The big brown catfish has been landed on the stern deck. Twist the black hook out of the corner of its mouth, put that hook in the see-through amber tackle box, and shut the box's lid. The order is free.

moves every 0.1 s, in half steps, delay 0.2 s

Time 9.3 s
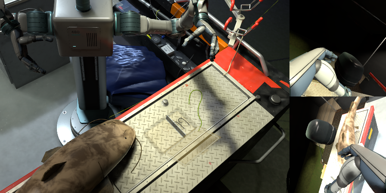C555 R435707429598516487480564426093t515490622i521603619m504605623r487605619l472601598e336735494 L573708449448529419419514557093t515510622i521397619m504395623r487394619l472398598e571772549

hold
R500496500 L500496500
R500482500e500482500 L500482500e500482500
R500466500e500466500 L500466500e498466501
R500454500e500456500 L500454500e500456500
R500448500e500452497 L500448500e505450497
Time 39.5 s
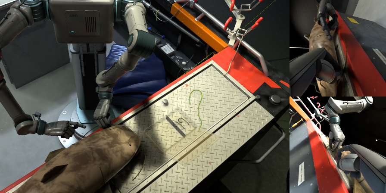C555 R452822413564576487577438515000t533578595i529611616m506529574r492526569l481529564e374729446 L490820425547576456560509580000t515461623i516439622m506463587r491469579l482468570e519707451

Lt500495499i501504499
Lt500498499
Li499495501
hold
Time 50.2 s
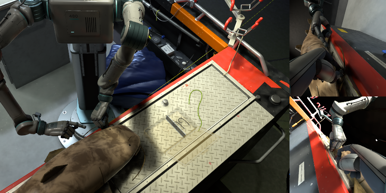C555 R452822413564576487577438515000t533578595i529611616m506529574r492526569l481529564e374729446 L486821424542579456577495564000t516460621i517443621m507468570r492471565l483468556e512699453

Lm499497509r500500506l500500510
Lm499497506r500500506l500500506
Lm500499503l500499504
Lm500499503r500499503l500499502
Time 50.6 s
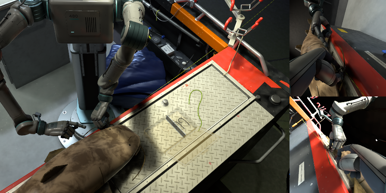C555 R452822413564576487577438515000t533578595i529611616m506529574r492526569l481529564e374729446 L486821424542579456577495564000t515466622i516438622m506465584r492470574l482469566e512699453

Ll500499502
hold
Lr500499501l500500503
Ll500500502
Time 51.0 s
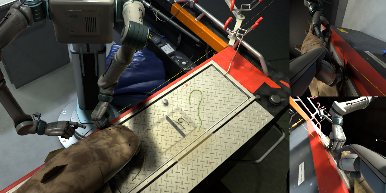C555 R452822413564576487577438515000t533578595i529611616m506529574r492526569l481529564e374729446 L486821424542579456577495564001t515467622i516438622m506464586r492469577l482468568e513699453

hold
Ll500500501
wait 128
L500498500
L500496500
hold
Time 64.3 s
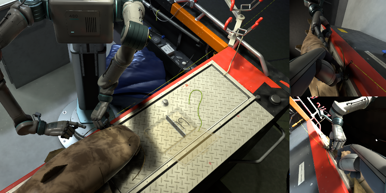C555 R452822413564576487577438515000t533578595i529611616m506529574r492526569l481529564e374729446 L486821424542579456577495564001t515467622i516438622m506464587r492469578l482468570e513699453

hold
hold
hold
hold
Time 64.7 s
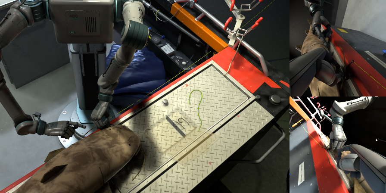C555 R452822413564576487577438515000t533578595i529611616m506529574r492526569l481529564e374729446 L486821424542579456577495564001t515467622i516438622m506464587r492469578l482468570e513699453

hold
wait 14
L500500500498500501500
L503502500493502505500
L503504500491504509500
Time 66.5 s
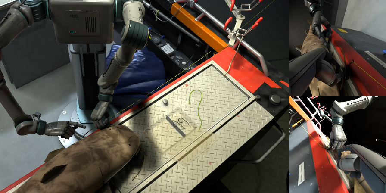C555 R452822413564576487577438515000t533578595i529611616m506529574r492526569l481529564e374729446 L486821424542579455577495564001t515467622i516438622m506464587r492469578l482468570e513699453

L501504502493504510500
L501504502494502509500
L501506502
L498506501
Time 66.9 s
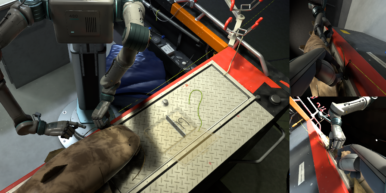C555 R452822413564576487577438515000t533578595i529611616m506529574r492526569l481529564e374729446 L486822424537579450578503562001t515467622i516438622m506464587r492469578l482468570e515702452

L498506501
L500506500
L502500499t502500501
L500498497t503500501
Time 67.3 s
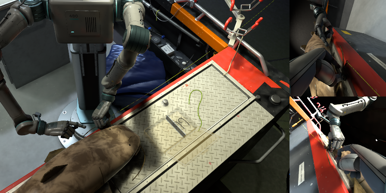C555 R452822413564576487577438515000t533578595i529611616m506529574r492526569l481529564e374729446 L486823425536579450578505562001t513466621i516438622m506464587r492469578l482468570e514703452

hold
hold
Lt502500500
Lt503500500
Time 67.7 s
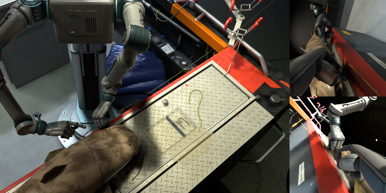C555 R452822413564576487577438515000t533578595i529611616m506529574r492526569l481529564e374729446 L486822425536579450578505562001t514467622i516438622m506464587r492469578l482468570e514702452

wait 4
Lt503500500
hold
hold
hold
Lt504500500
hold
hold
hold
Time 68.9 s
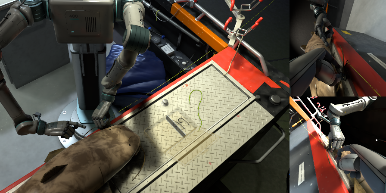C555 R452822413564576487577438515000t533578595i529611616m506529574r492526569l481529564e374729446 L486822425536579450578505562001t515467622i516438622m506464587r492469578l482468570e514702452

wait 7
Lt504499501
hold
hold
hold
L506504498t504500500
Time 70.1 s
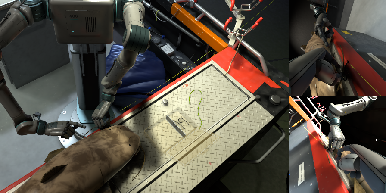C555 R452822413564576487577438515000t533578595i529611616m506529574r492526569l481529564e374729446 L486822425536579450578505562000t515466623i516438622m506464587r492469578l482468570e514702452

L510504497
L513504498
L517504503t503502500
L519504506t502504501
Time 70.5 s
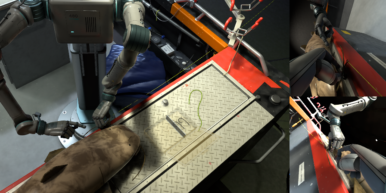C555 R451822413564576487577438515000t533578595i529611616m506529574r492526569l481529564e374729446 L488822425536579450578505562000t516463622i516438622m506464587r492469578l482468570e515702452

L520504510t502505501
L522504514t501507502
L524504517
L526504516t501507502
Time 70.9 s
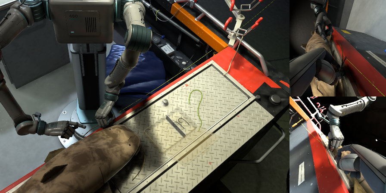C555 R452822413564576487577438515000t533578595i529611616m506529574r492526569l481529564e374729446 L491822426535579450578505562000t516463621i516438622m506464587r492469578l482468570e517702453

L527504517t502507502
L529504516t502507502
L529504516
L529502513t502505501
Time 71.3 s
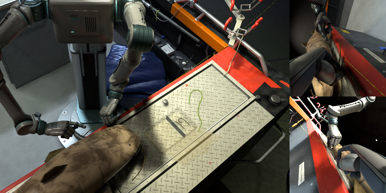C555 R452822413564576487577438515000t533578595i529611616m506529574r492526569l481529564e374729446 L496822430535579449578505562000t515465621i516438622m506464587r492469578l482468570e519702453

L528500512t502503501
L530502511
L530502508t501501500e520502503
L528500505t501500500e523502505
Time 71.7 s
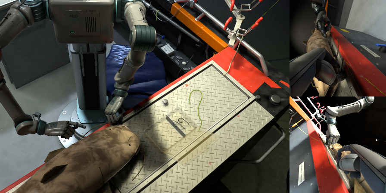C555 R452822413564576487577438515000t533578595i529611616m506529574r492526569l481529564e374729446 L503822433535579450578505562004t516470623i516438622m506464587r492469578l482468570e521702453

L527500500t500499500e515498504
L528500497e512498503
L527500496t499498499
L524500495t499498499
